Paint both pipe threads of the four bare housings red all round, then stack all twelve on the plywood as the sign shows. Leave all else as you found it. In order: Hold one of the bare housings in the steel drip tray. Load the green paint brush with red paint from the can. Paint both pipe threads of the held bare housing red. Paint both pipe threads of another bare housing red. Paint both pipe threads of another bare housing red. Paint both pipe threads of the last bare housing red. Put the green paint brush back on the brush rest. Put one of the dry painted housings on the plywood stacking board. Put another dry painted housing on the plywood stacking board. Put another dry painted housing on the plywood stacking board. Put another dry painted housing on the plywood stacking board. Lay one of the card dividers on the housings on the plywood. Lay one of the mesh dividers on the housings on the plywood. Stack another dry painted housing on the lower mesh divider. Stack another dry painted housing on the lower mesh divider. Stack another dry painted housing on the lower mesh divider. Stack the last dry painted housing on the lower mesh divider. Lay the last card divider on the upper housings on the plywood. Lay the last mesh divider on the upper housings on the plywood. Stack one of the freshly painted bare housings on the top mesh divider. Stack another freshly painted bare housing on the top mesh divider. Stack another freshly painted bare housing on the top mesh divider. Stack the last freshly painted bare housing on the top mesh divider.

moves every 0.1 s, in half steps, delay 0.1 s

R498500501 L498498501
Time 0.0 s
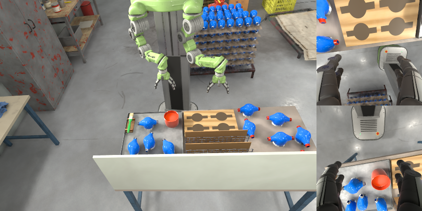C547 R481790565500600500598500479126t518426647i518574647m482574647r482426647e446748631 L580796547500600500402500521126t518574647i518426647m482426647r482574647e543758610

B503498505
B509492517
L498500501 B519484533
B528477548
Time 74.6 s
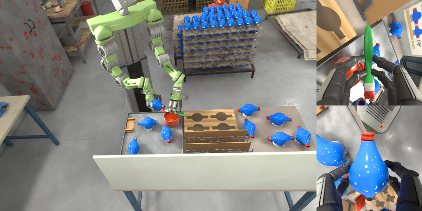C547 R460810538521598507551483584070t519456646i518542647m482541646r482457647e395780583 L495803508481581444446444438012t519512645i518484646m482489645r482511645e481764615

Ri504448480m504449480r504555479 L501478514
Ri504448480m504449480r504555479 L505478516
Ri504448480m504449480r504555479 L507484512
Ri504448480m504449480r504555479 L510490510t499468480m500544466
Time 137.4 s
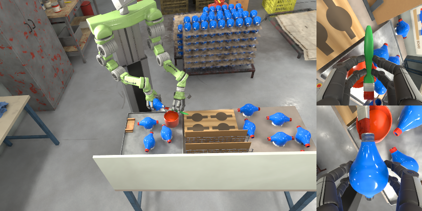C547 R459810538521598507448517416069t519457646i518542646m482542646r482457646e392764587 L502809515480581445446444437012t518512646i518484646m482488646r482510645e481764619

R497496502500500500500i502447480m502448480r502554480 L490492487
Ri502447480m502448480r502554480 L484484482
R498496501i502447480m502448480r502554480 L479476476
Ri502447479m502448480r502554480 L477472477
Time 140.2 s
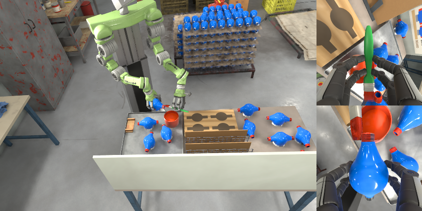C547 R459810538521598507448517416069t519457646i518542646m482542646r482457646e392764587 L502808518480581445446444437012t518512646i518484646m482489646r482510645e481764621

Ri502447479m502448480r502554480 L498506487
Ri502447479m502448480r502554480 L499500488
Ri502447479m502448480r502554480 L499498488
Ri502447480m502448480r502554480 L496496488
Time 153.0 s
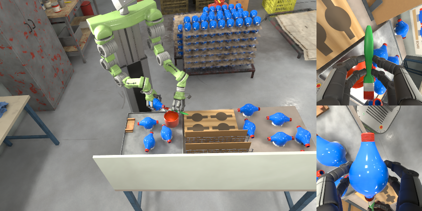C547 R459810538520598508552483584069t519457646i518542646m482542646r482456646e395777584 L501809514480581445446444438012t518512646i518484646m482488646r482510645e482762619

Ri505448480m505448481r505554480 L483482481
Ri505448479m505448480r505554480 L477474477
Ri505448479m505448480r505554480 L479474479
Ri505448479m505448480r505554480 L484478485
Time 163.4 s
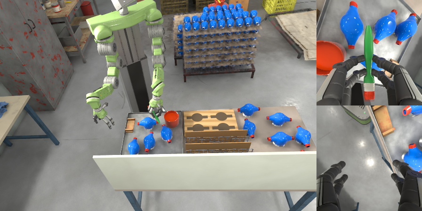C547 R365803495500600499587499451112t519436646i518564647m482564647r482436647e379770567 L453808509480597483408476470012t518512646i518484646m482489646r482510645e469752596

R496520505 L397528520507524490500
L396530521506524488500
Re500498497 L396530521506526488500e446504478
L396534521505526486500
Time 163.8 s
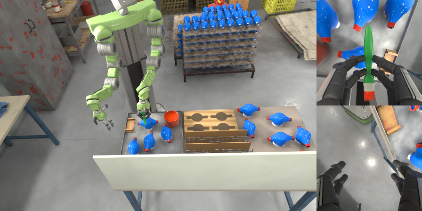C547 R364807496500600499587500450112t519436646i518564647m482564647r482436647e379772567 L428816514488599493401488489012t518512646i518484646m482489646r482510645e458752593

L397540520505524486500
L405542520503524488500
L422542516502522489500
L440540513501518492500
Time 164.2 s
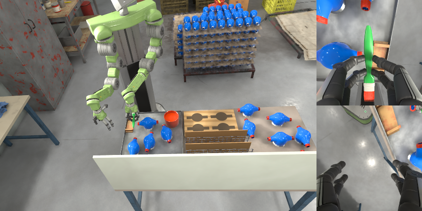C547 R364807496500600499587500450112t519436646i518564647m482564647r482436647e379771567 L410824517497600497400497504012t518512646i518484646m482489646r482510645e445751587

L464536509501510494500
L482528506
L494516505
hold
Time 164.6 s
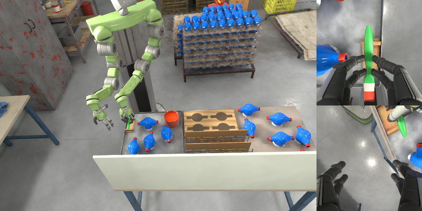C547 R364807496500600499587500450112t519436646i518564647m482564647r482436647e379771567 L403831519500600498401501510012t518512646i518484646m482489646r482510645e441751585

hold
hold
hold
hold
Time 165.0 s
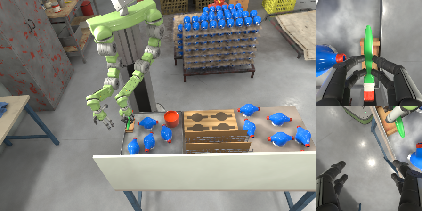C547 R364807496500600499587500450112t519436646i518564647m482564647r482436647e379771567 L403831519500600498401500510012t518512646i518484646m482489646r482510645e441752585

hold
R502498503
hold
hold
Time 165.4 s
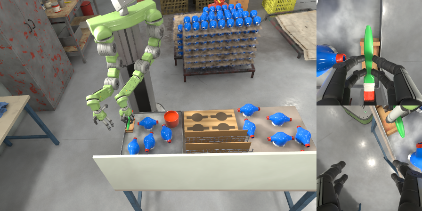C547 R364807496500600499587500450112t519436646i518564647m482564647r482436647e379771567 L403831519500600498401500510012t518512646i518484646m482489646r482510645e441752585

L501500502
L501510502
L501520502e499512496
L501530502
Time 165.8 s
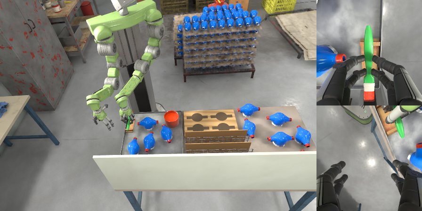C547 R364807496500600499587500450112t519436646i518564647m482564647r482436647e379772567 L403834519500600498401500510012t518512646i518484646m482489646r482510645e441753585

L501532502500502500500
L501526502
L501516502
L501506502
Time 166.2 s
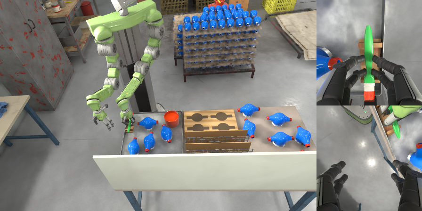C547 R364807496500600499587500450112t519436646i518564647m482564647r482436647e379772567 L403839518500600498401500511012t518512646i518484646m482489646r482510645e440754584

hold
hold
L500496503t500475487i500536479m500537475r500466479
L500494503t500491497i500514495m500514494r500487495e501506502
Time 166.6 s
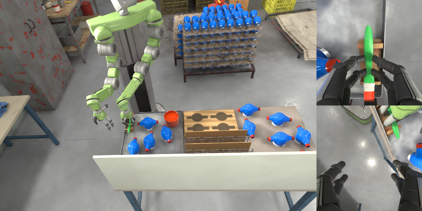C547 R364807496500600499587500450112t519436646i518564647m482564647r482436647e379772567 L403840518500600498401500511012t518512646i518484646m482489646r482510645e440754584

L501488504t500501500i500500501m500500501r500500501
L502484503i500499500m500499500r500501500
L501474502t500501499i500499499m500499499r500501499
L501466504t500501499i500498499m500499499r500501499
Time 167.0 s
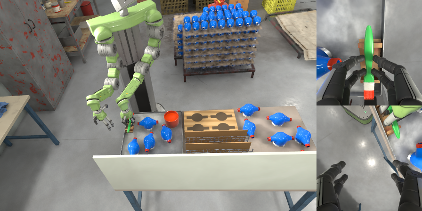C547 R364807496500600499587500450112t519436646i518564647m482564647r482436647e379772567 L403837518500600498401501511017t518515646i518482647m482486647r482513647e441755585

L501450504t500505499i500495499m500494499r500507499
L501436504t500513500i500488500m500486500r500515500
L500428503t500517501i500485500m500482500r500518500
L501432504t500519501i500483501m500481501r500519501
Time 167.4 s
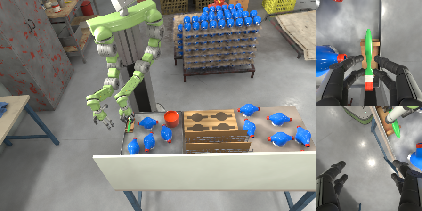C547 R364807496500600499587500450112t519436646i518564647m482564647r482436647e379772567 L403824518500600498401500511039t518527646i518472646m482475646r482525646e442751586

L501446504t500518500i500482500m500481500r500519500
L502464503t500518500i500482500m500481500r500519500
L502480503t500518500i500481500m500481500r500519500
Lt500518500i500481500m500481500r500519500
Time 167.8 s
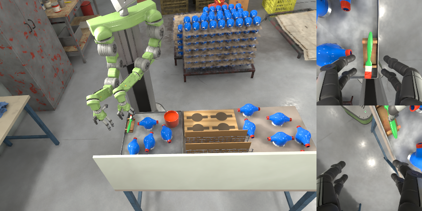C547 R364807496500600499587500450112t519436646i518564647m482564647r482436647e379772567 L403817519500600498401500511077t518547646i518454647m482455647r482544646e442747587

Lt500515500i500484500m500484500r500517500
Lt500509500i500491500r500511500
L500498503
B500501499
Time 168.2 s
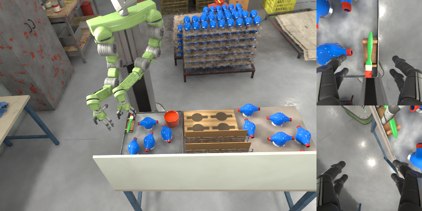C547 R364807496500600499587500450112t519436646i518564647m482564647r482436647e379772567 L403816519500600498401500511112t518564647i518436647m482437647r482563647e442747587

B501504497
B502509495
B503514492
B505519489
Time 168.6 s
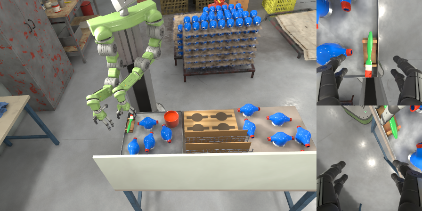C547 R365807497500600500586500449112t519436646i518564647m482564647r482436647e381772569 L404816520500600498401501512113t518564647i518436647m482437647r482564647e444747587

B506524486
R502496503 B507528483
B508532480
B510536478
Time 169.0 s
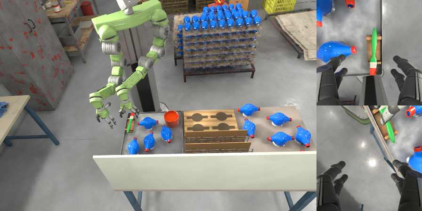C547 R369807502500600499584500445112t519436646i518564647m482564647r482436647e389772573 L410816523500600498401500516113t518564647i518436647m482437647r482564647e454747589

B511541476
B512545473
B513549470
B514552468
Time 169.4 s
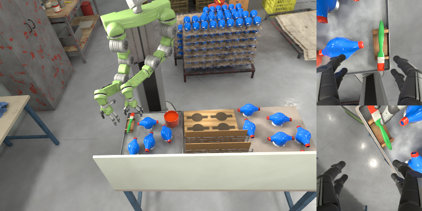C547 R379807510500600499579500438112t519436646i518564647m482564647r482436647e403772579 L420816528500600498403501525113t518564647i518436647m482437647r482564647e469747590

B515555467
B516559465
B517562463
B518564461
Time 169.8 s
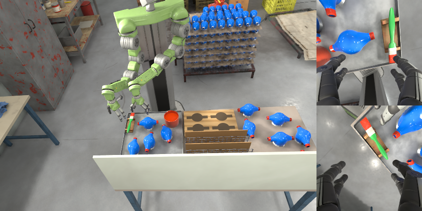C547 R391807520500600499572500431112t519436646i518564647m482564647r482436647e422772585 L434816533500600498406501535113t518564647i518436647m482437647r482564647e489747589

B519566459
B519569458
B519571457
B520572456
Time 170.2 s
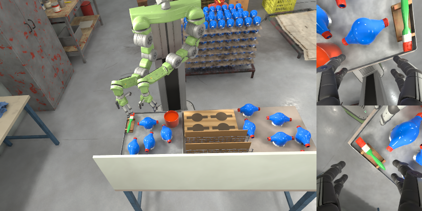C547 R404807528500600500564500423112t519436646i518564647m482564647r482436647e446772591 L449816536500600498410501544113t518564647i518436647m482437647r482564647e512747586

B521573456
B521574455
B521575454
B522575454
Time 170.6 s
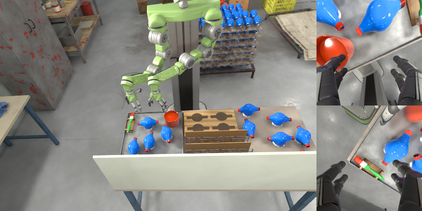C547 R425807537499600500552500415112t519436646i518564647m482564647r482436647e471772593 L470816539499600498418501557113t518564647i518436647m482437647r482564647e536747580

B522575455
B521575455
B521574455
B521574455
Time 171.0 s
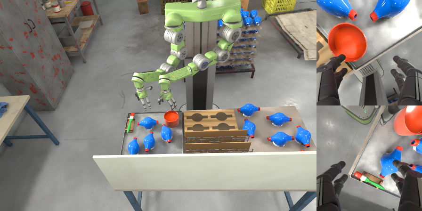C547 R444807542499600500541500409112t519436646i518564647m482564647r482436647e498772591 L489816538499600498426500567113t518564647i518436647m482437647r482564647e560747570

B520572456
B519571457
B519569458
B519567459
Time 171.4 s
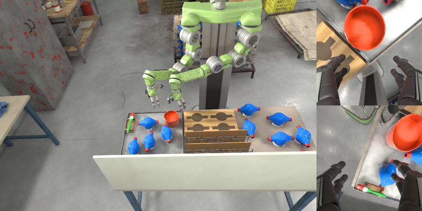C547 R463807546499600500529500404112t519436646i518564647m482564647r482436647e522772587 L507816535499600498435501576113t518564647i518436647m482437647r482564647e582747558

B518564461
B517562462
B516559464
B516556466
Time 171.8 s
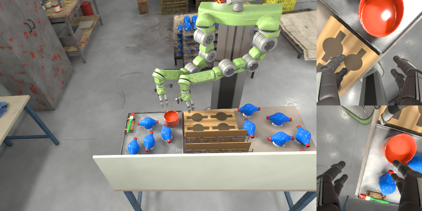C547 R477807546499600500519500402112t519436646i518564647m482564647r482436647e543772581 L520816532499600499443500582113t518564647i518436647m482437647r482564647e599747546

B514552469
B513549471
B512545473
B511541475
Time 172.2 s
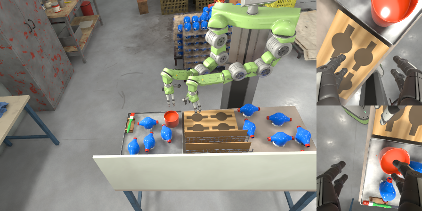C547 R493807545499600500509500400112t519436646i518564647m482564647r482436647e559772574 L534816526499600499451500587113t518564647i518436647m482437647r482564647e611747534

B510537477
B508533480
B507528483
B506523486
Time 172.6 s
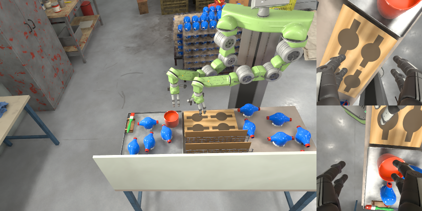C547 R501807544499600500503500400112t519436646i518564647m482564647r482436647e569772569 L541816523498600499457500590113t518564647i518436647m482437647r482564647e619747526

B505519488
B504515491
B502510494
hold
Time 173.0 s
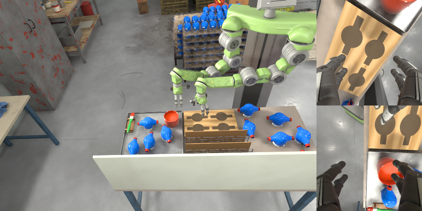C547 R505807543499600500501500400112t519436646i518564647m482564647r482436647e574772566 L545816521498600499459500591113t518564647i518436647m482437647r482564647e623747522

hold
hold
hold
hold
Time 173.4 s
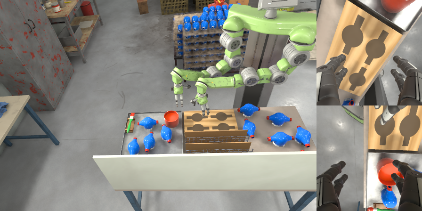C547 R505807543499600500500500400112t519436646i518564647m482564647r482436647e574772566 L545816521499600499459501591113t518564647i518436647m482437647r482564647e623747522

hold
hold
hold
hold
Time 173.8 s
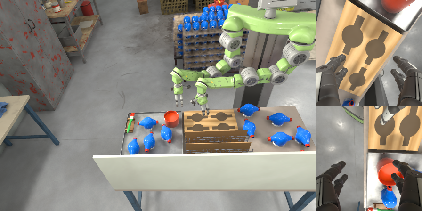C547 R505807543499600500500500400112t519436646i518564647m482564647r482436647e574772566 L545816521498600499459500591113t518564647i518436647m482437647r482564647e623747522

R497490512e498486504 L503480500
R491482527e495476506 L505458496e502492499
R483470548 L508432487
R477464563 L516420475500502500500
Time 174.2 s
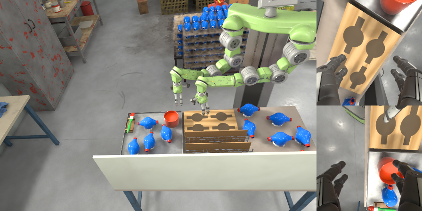C547 R503804548500600500500500400112t519436646i518564647m482564647r482436647e574768568 L545809520498600499460500591112t518564647i518436647m482437647r482564647e624745521

R470452573 L520406457500506503500
R468450580 L527410439498508501500
R467450583 L534422426498510501500
R467450583 L542432416498510501500
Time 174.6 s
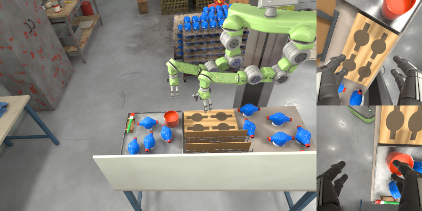C547 R497796562500600500500500400112t519436646i518564647m482564647r482436647e568759572 L549792510496600498463500593112t518564647i518436647m482437647r482564647e629739517

R466452584 L549444410498510501500
R466452584 L553454407498510501500
R466452584 L556464405500512503500e531500464
R467454583 L559470405500512503500e531506464
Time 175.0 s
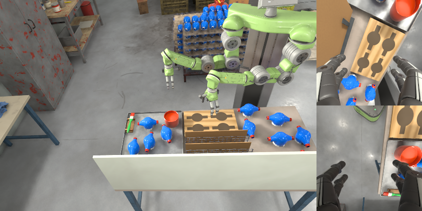C547 R489786580500600499501499400112t519436646i518564647m482564647r482436647e561750578 L558782492494600498471500596112t518564647i518436647m482437647r482564647e636738509

R469462579 L561476406498512501500
R472470572502500499500 L565484408498510501500
R480482556 L570490407498510501500e533520467
R488492537501500502500 L572494410498512504500
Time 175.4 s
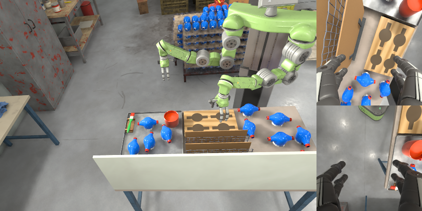C547 R482779595501600500500500400112t519436646i518564647m482564647r482436647e553743584 L571777472491600498479500598112t518564647i518436647m482437647r482564647e644740502

R495500516 L575498413498512504500
L579500415500510503500
L581508418498510501500
L584512422498512501500
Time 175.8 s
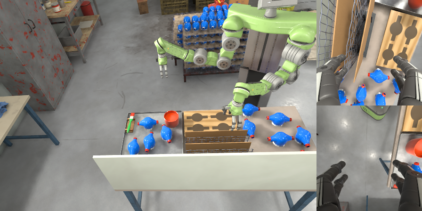C547 R481779599500600500501500400112t519436646i518564647m482564647r482436647e552743585 L586777454488599499487500599112t518564647i518436647m482437647r482564647e652743497

Re510468497 L584514426500512503500e531528474
L586516427500510503500
L590522429498510504500
L590528434498510504500
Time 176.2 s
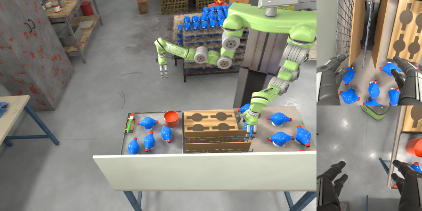C547 R481779599500600500501500400112t519436646i518564647m482564647r482436647e553739585 L606781436486599500496500600112t518564647i518436647m482437647r482564647e660748492

L591530438500510503500
L591532441500512503500
L592536443498512501500
L593542447498510501500
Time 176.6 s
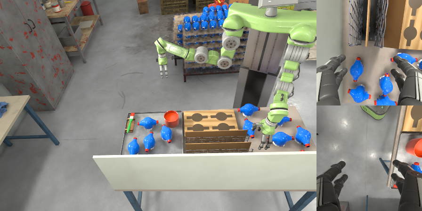C547 R481779599500600500501500400112t519436646i518564647m482564647r482436647e553739585 L622787425483599501504500600112t518564647i518436647m482437647r482564647e667753488

R504498502 L591550451500510503500
L589554455500510503500
L585564460498510504500
L579572465498510504500
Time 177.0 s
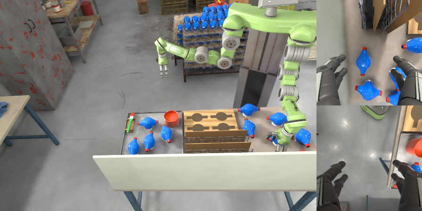C547 R481779599500600500501500400112t519436646i518564647m482564647r482436647e553739585 L640798414481598503511499599112t518564647i518436647m482437647r482564647e674759484

L561578474500510503500
L541578481
L520566490497504500500
Re500498500 L506548498497502500500e501534502
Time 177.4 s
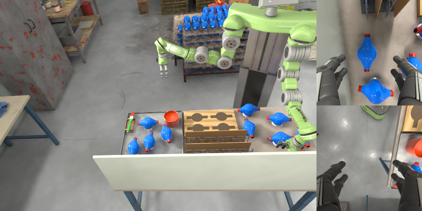C547 R481779599500600500501500400112t519436646i518564647m482564647r482436647e553739585 L652814409479598504517499599112t518564647i518436647m482437647r482564647e677765482

L498524501
hold
hold
hold
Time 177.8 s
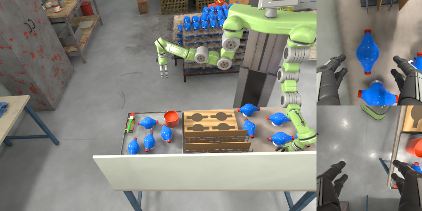C547 R481779599500600500501500400112t519436646i518564647m482564647r482436647e554739585 L651819409479598503518500598112t518564647i518436647m482437647r482564647e677768482

hold
hold
hold
L500500500
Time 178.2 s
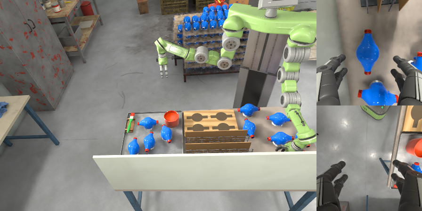C547 R481779599500600500501500400112t519436646i518564647m482564647r482436647e554739585 L651819409479598503518500598112t518564647i518436647m482437647r482564647e677768482

hold
hold
hold
L497510500t500493500i500504500m500505500r500495500
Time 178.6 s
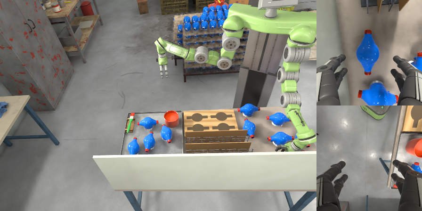C547 R481779599500600500501500400112t519436646i518564647m482564647r482436647e554739585 L651819409479598503518500598112t518564647i518436647m482437647r482564647e677768482

L492524499500498500500t500488500i500510500m500511500r500489500
L486544498t500488500i500510500m500511500r500489500
L482556499500498500500t500492500i500510500m500511500r500489500
L482562499t500496500i500510500m500512500r500488500
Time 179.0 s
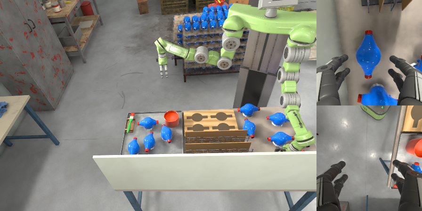C547 R481779599500600500501500400112t519436646i518564647m482564647r482436647e554739585 L649826408480598504517500599092t518553647i518445647m482447647r482554647e676771482

L486560501t500497500i500511500m500512500r500488500
L491548502t500495500i500511500m500510500r500489500
L495532504t500493500i500509500m500505500r500500499
L497516502t500492500i500499500m500499500r500501500
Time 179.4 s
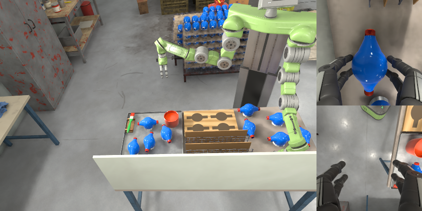C547 R481779599500600500501500400112t519436646i518564647m482564647r482436647e554739585 L645837408480598504516500599075t518547647i518456647m482457647r482545647e675773481

Lt500503500i500501500m500502500r500498500
Lt500489499i500522496m500524496r500475497
Lt500475496i500543488m500544488r500456489
Lt500463490i500554479m500555478r500444479
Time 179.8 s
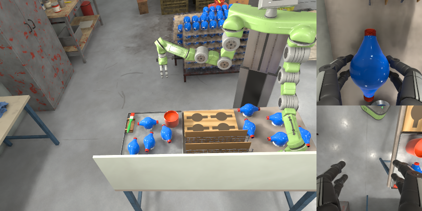C547 R481779599500600500501500400112t519436646i518564647m482564647r482436647e554739585 L645838408480598503516500599071t519545647i518458647m482457646r482545646e675774482

Lt500464491i500552480m500553479
hold
hold
hold
